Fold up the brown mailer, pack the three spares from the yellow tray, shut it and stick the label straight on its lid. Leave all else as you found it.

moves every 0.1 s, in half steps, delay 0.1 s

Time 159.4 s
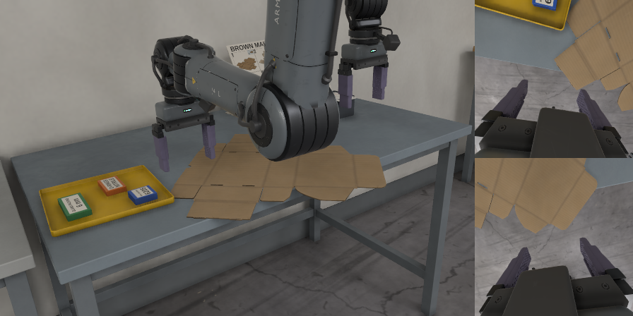C522 R567571491500600500585500553094e632482516 L469588457500600500585500553094e514543379

hold
B501501495
B502505483
B504509468
B507513453
B509516442
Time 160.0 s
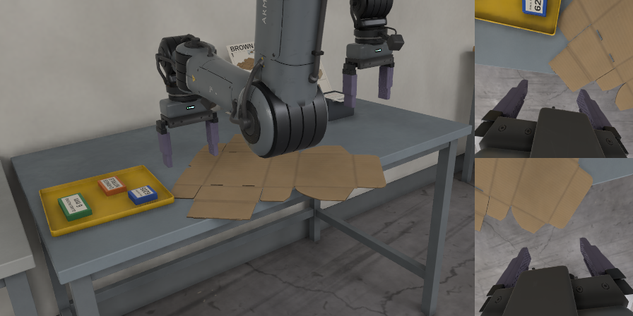C522 R571571491500600500588500547094e636482513 L471588464500600500588500547094e511543382

B510518435
B511519433
B510518435
B509516441
B507514451
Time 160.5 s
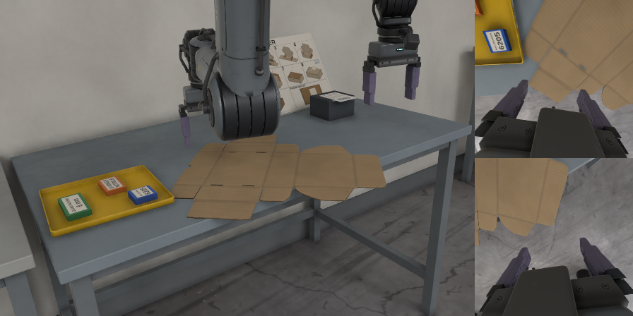C522 R584571490500600500597500524094e652482495 L480588489500600500597500524094e499543399

B505510464
B503506479
hold
hold
hold
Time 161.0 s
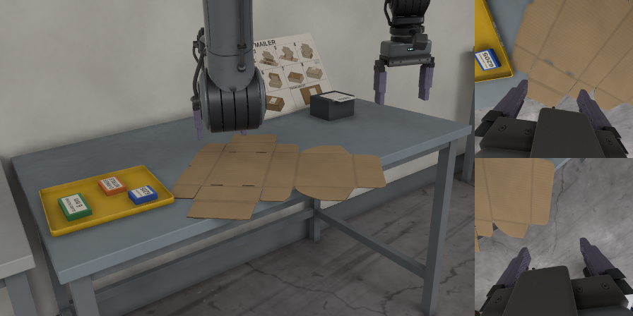C522 R588571489500600500599500514094e658482485 L485588497500600500599500514094e495543408

hold
hold
hold
L503498505502502502500
L508492519505506503500
L513484536509510504500
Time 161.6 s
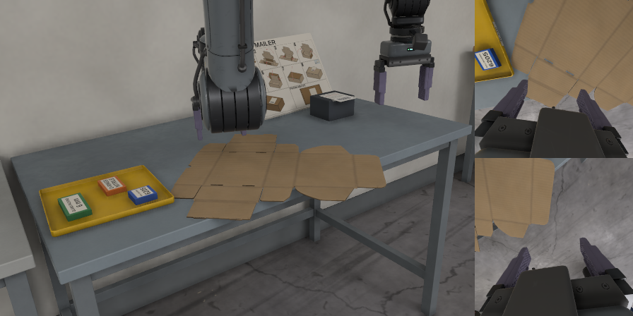C522 R588571489500600500599500515094e658482486 L485588497500600501599500514094e495543408

L521476551513516505500
L531468563518522507500
L539462574522526510500
L548454584525530511500
L557446590527534513500
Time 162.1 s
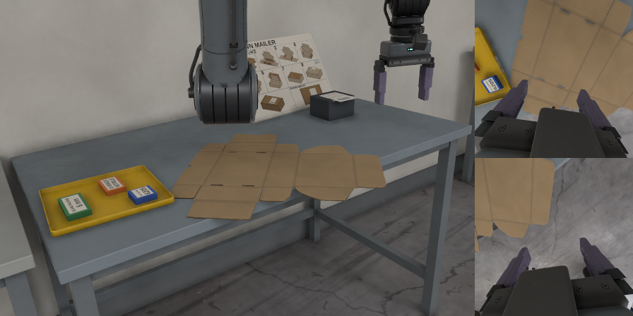C522 R588571489500600500599500515094e658482486 L492581513494599515600506497094e492541415

L568438592531540514500
L578434590534544516500
L587430588535546519500
L592430583535550521500
L599432574535552523500
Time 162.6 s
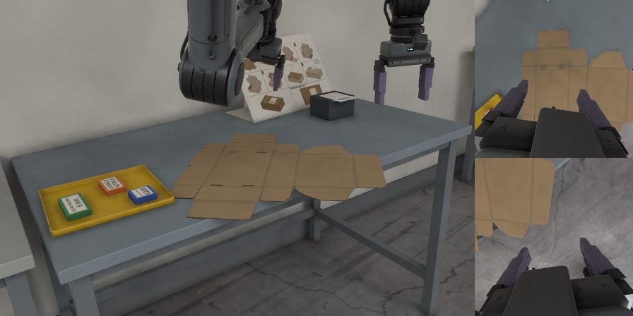C522 R588571488500600500599500515094e658482486 L512564538491588546589528464094e486536430

L602438561534554526500
L602448549532558526500
L597462535530558529500e472454555
L587476525527558531500e465446556
L573492516523558534500e464442554
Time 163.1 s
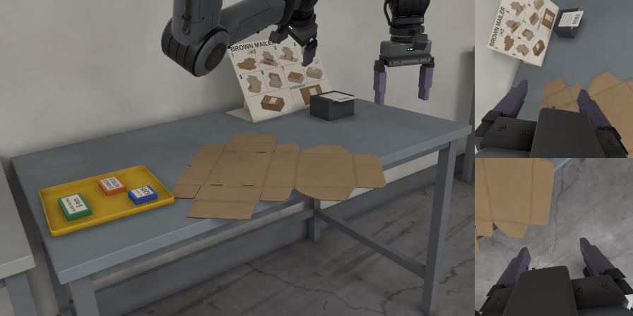C522 R588571489500600500599500515094e658482486 L539548554503569573551562440094e479524447

L555508507520558537500e465438550
L533524501516554538500e464434544
L513534502512552538500e466432542
L495536505508552541500e470428541
L482528510507552544500e475422540
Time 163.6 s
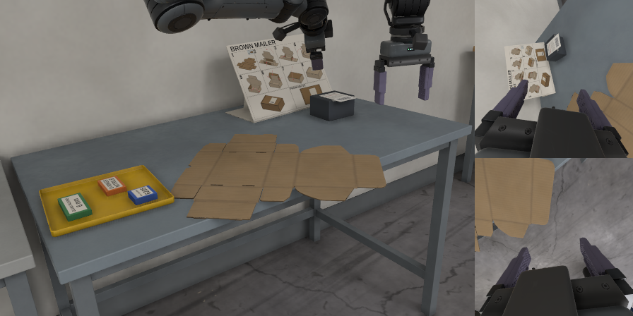C522 R588571489500600500599500515094e658482486 L552552557520560578491580441094e469506461

L475516515509550545500e483418538
L468506523509548545500e489418535
L458498525507544545500e494420530
L446492527507540544500e495422524
L437488529506536542500e496426519
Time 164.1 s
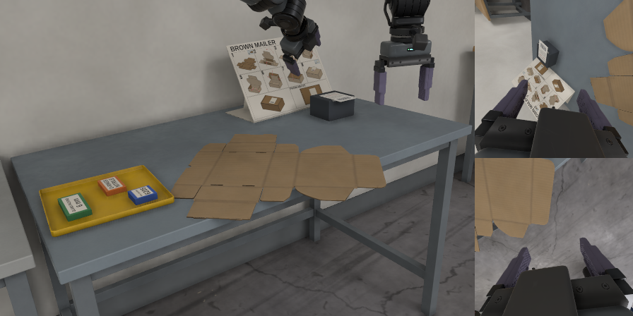C522 R588571489500600500599500515094e658482486 L544556561528565571435567464094e465484470

L428486529504530538500e495430513
L424482528501526536500e496432509
L424478526501522533500e497438507
L425476523500518529500e499442504
L431476520499514527500e496452503
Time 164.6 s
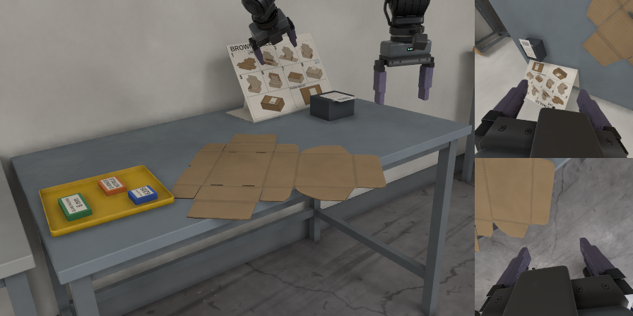C522 R588571489500600500599500515094e658482486 L524551569523572565408539489094e463465474

L438474519500512522500e498460500
L446478513500510518500e498468500
L455478511499506515500e500472500
L469486506500504510500e500480500
L483492506499502506500
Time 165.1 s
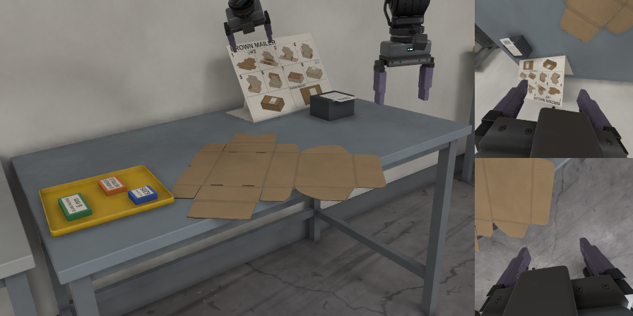C522 R588571489500600500599500515094e658482486 L507545573515577563402519499094e462454474

L492498502
L500498500500500500500
hold
hold
hold
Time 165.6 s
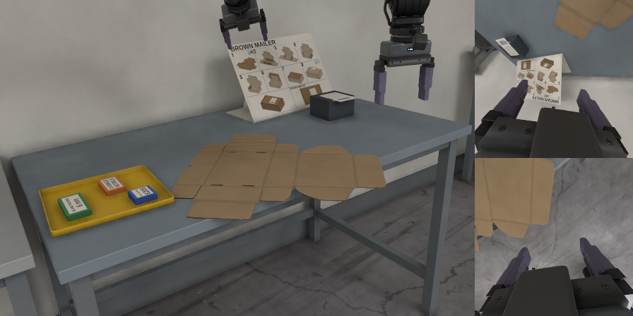C522 R588571489500600500599500515094e658482486 L505543574513577562401517501094e462453474

R498500500500498500500
R489498504500494502500
R474496511501486506500
R459494519504476509500e484488513
R446490523506468511500e477482519
R433484530509460514500e471484518
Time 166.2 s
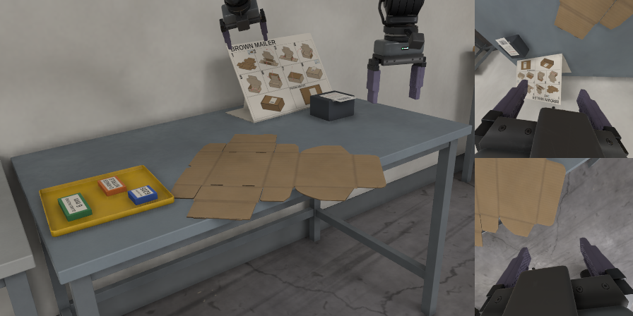C522 R583570491496600501597504525094e655481487 L505544574513577562401517500094e462453474

R421480534509452516500e467484519
R412476538514446518500e462476522
R404470542518442519500e458470523
R402464540522438518500e455470521
R400460539526436517500e455470519
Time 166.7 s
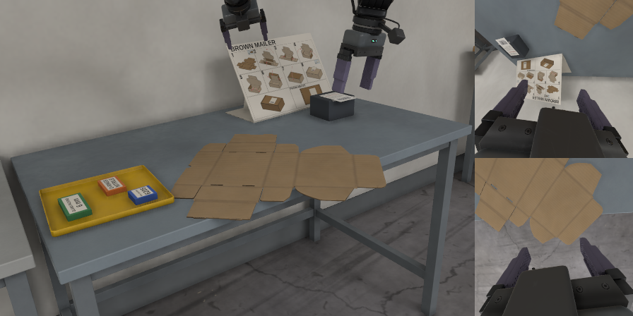C522 R560564500479598506573511568094e645475493 L505543574513577562401517500094e462453474

R401458536528436517500e457466517
R403454536530438516500e458464515
R411454533531442514500e460466512
R420456527531448512500e459472508
R429458521530454508500e465472507
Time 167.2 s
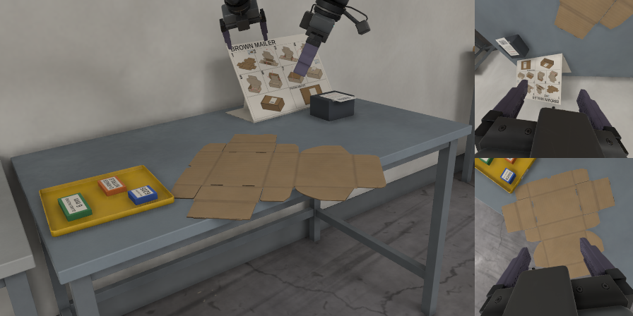C522 R533552510458590513521495598094e632466498 L505543574513577562401517500094e462453474

R440462518526460509500e472480504
R454470514522468506500e478486502
R467478509515478505500e484488501
R482488504509488502500e492490502
R494494501
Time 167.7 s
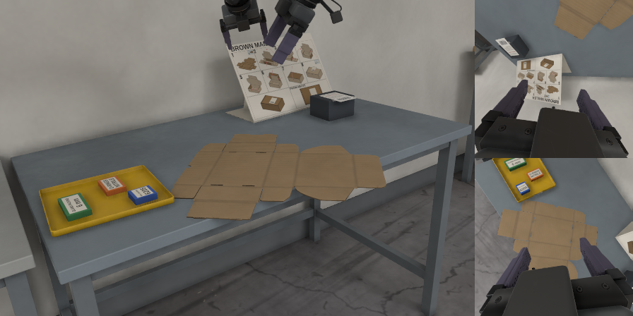C522 R518543514447584516487474596094e625460499 L505544574513577562401517500094e462453474

hold
hold
hold
hold
R500504500 L500504500
R500514500e502514500 L500512500e500512500
